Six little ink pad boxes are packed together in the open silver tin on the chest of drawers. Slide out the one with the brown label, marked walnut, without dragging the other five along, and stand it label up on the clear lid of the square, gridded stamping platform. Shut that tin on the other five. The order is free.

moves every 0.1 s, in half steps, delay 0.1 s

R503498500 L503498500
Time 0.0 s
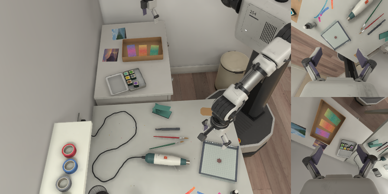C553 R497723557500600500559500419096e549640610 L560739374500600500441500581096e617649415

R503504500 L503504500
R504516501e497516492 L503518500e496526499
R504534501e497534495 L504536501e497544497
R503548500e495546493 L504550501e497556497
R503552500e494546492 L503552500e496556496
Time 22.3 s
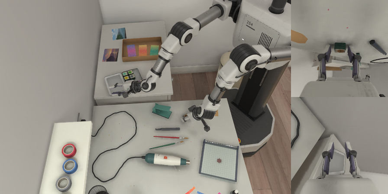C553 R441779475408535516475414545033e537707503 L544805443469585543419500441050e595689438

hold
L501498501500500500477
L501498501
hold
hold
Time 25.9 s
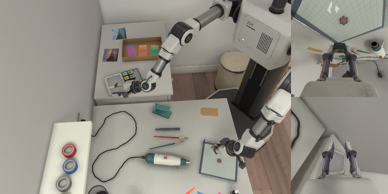C553 R441779474408535516475414544033e537707503 L574791385469584543419500441032e626681395

L522546460
L509538481
L505528494
L501514501
hold
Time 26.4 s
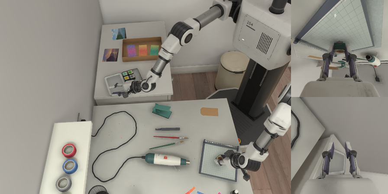C553 R441779474408535516475414544033e537707503 L578801377469585543419500441032e628692389

hold
hold
L501502501500500500514
L501498501
L503486500
L504468498499500501505
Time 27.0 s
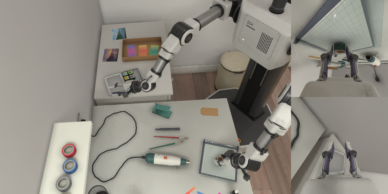C553 R441779475408535516475414544033e537707503 L578801377469585543419500441045e628692389

L508444497
L508426497500500500520
L510410501
L513402506500500500528
L513402509
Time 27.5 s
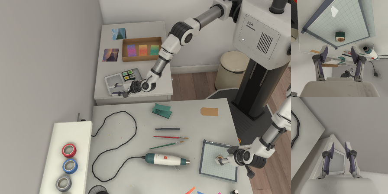C553 R441779474408535516475414544033e537707503 L579787376469585543419500441070e634680389

L512410511500500500516
L510432509
L507452507
L503476503
L500490503
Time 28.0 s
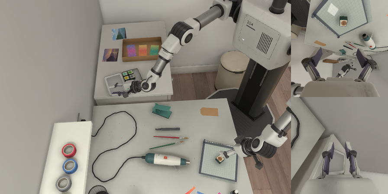C553 R441779475408535516475414544033e537707503 L582768377468585542420499441096e642666392

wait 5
L500498503
hold
hold
hold
R502512504503502500500
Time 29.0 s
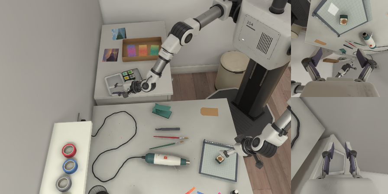C553 R441779474408535516475414544033e537707503 L582767378468585543419500441096e642665392

R500528506506504500500
R500550506507506498500
R498558506507506498500
R499556507507506498500
R501544508506504500500
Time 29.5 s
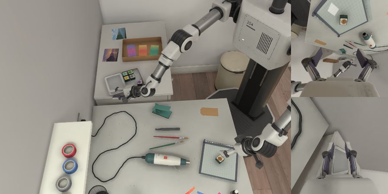C553 R440790475409535522476412541033e537719503 L582767378468585543419500441096e642665392

R499524513
R497510521
R496500526
R496498526
hold
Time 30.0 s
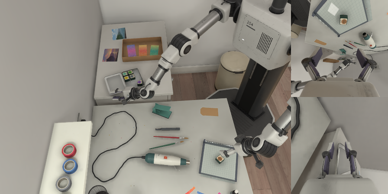C553 R439795479409535524476411540033e537727505 L582767378468585543419500441096e642665392

R499496510
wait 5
R503498505
hold
hold
hold
